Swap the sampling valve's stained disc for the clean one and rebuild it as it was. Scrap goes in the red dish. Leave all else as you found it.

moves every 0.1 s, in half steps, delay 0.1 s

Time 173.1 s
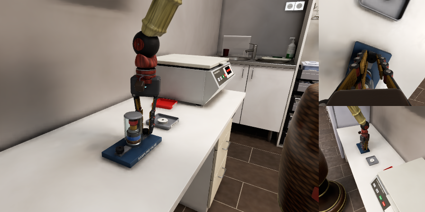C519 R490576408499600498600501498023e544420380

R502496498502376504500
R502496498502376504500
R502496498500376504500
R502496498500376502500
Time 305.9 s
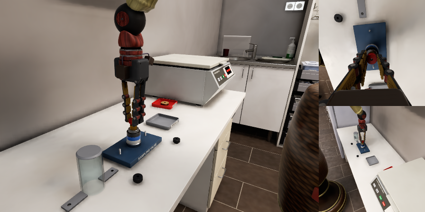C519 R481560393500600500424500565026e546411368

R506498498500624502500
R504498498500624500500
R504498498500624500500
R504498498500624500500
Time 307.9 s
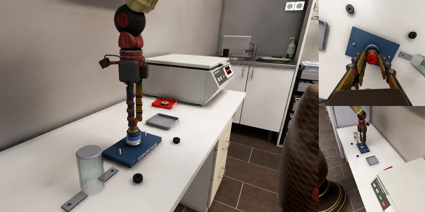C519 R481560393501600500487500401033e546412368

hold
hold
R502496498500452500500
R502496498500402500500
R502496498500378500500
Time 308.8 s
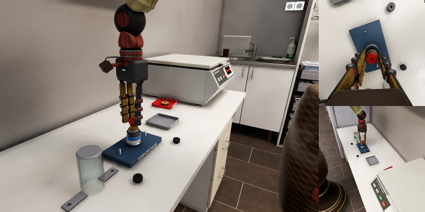C519 R481560393500600500577500436033e546412368

R502496500500376500500
R502496500500376500500
R502496500500376500500
R502496498500376500500
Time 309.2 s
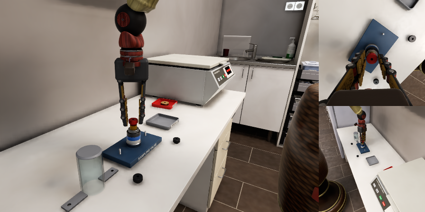C519 R481560393500600500598500520033e546411368

R502496498500376500500
R502496500500376500500
R504496500500376500500
R502496500500376500500
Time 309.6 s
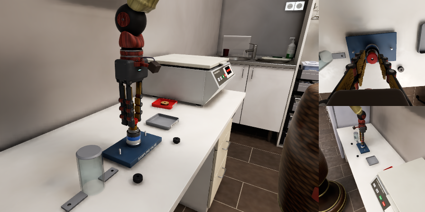C519 R481560393500600500545500589033e546411368

R502496498502376500500
R502496500502378500500
R504496498500378500500
R502496500500376500500
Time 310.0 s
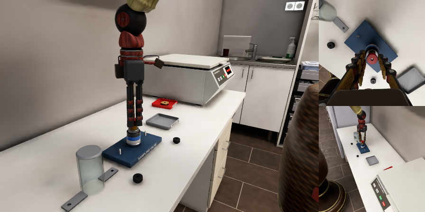C519 R481560393500600500459500591033e546411368

R502496500500376500500
R502496500500376500500
R504496498500376500500
R504496498502376500500
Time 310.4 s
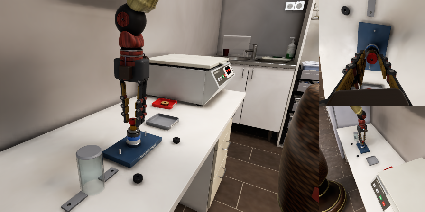C519 R481560393500600499403500525033e546411368

R502496498502376500488
R502496500500376500500
R502498500500384500500
R504498500500426500500
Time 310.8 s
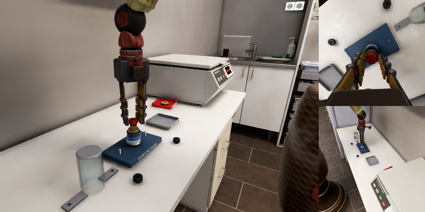C519 R481560393500600500420500440033e546411368

R504496498500472500500
hold
hold
hold
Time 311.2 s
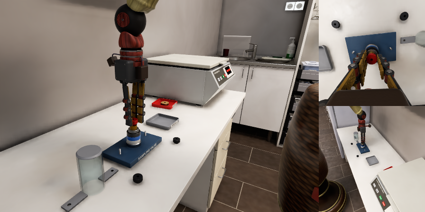C519 R481560393500600500444500417026e546411368

hold
R502496500500550500500
R502496500500600500500
R502494500500622500500
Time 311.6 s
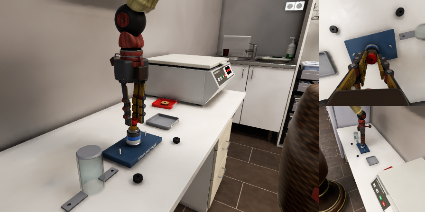C519 R481560393500600500426500433026e546411368

R502494500500622500500
R504494500500624500500
R504494500500624500500
R504494500500624500500
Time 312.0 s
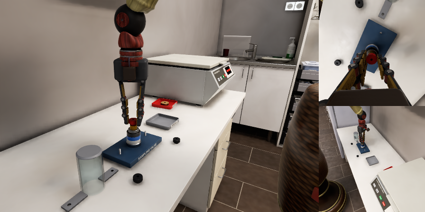C519 R481560393500600500401500515026e546411368

R504494500500624502500
R504494500500624502500
R504494498500624500500
R504494498500624500500
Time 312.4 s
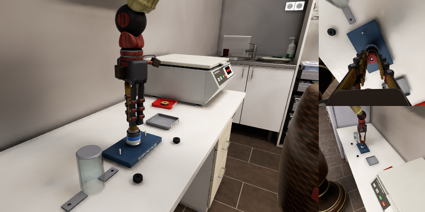C519 R481560393499600500450500586026e546411368

R504494498500624500500
R504494498500624500500
R504494498500624500500
R504494498500624500500
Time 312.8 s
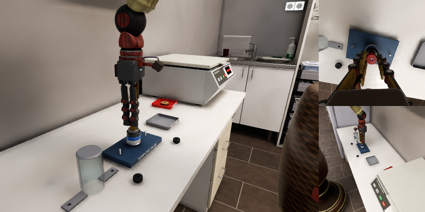C519 R481560393500600500536500593026e546411368

R504494498500624500500
R504494498500624502500
R504494498500624502500
R502494498500622502500
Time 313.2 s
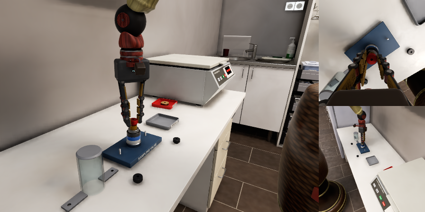C519 R481560393500600500595500530026e546411368

R502494498500622500500
R502494498500624502500
R502494498500624502500
R502494498500624502500
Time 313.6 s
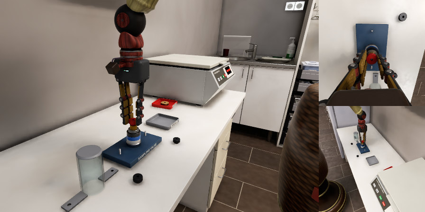C519 R481560393500600500583500445026e546412368

R502494498500624502510
R502494498500624502507
R502494500500616502500
R502494500500574502500
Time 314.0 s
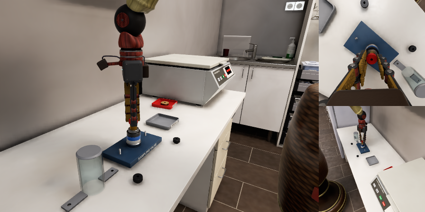C519 R481560393500600500510500400029e546412368

R504496500500530500500
hold
hold
R502498498
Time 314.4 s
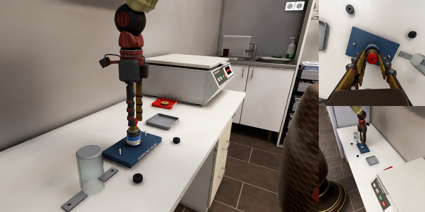C519 R481560393500600500487500401033e546411368

hold
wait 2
R502496500500450500500
R502496500500400500500
R502496500500378500500
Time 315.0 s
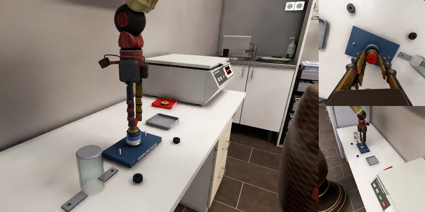C519 R481560393500600500499500400033e546412368

R504496498500376500500
R504496498500376500500
R504496500500376500500
R502496500500376500500
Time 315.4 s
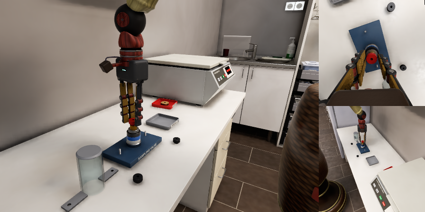C519 R481560393500600500577500436033e546411368

R502496500500376500500
R502496500500376500500
R502496500500376500500
R502496498500376500500
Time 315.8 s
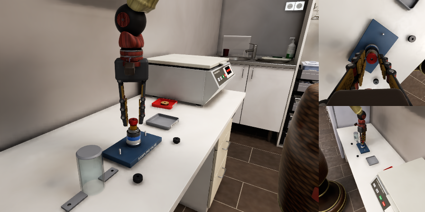C519 R481560393500600500598500520033e546411368

R502496498500376500500
R504496500500376500500
R504496500500378500500
R502496500500378500500
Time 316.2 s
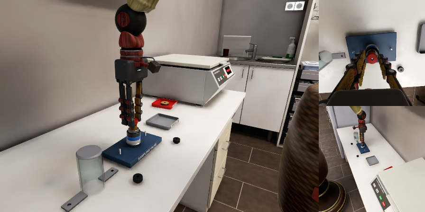C519 R481560393500600500545500589033e546411368

R502496498500376500500
R502496498502376500500
R502496498502376500500
R502496500500376500500
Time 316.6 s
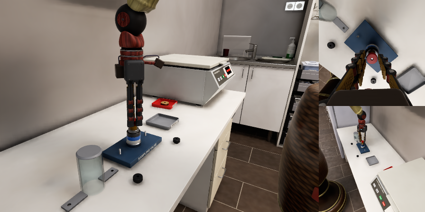C519 R481560393500600500459500591033e546411368

R502496500500376500500
R504496500500376500500
R504496498500376500500
R502496500500376500500
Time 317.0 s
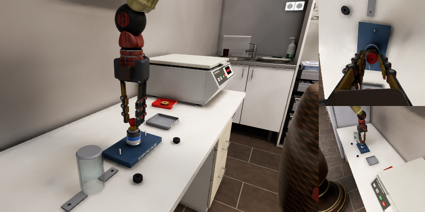C519 R481560393500600500403500525033e546411368

R502496500500376500487
R502496500500376500500
R504498498500386500500
R502496498500426500500
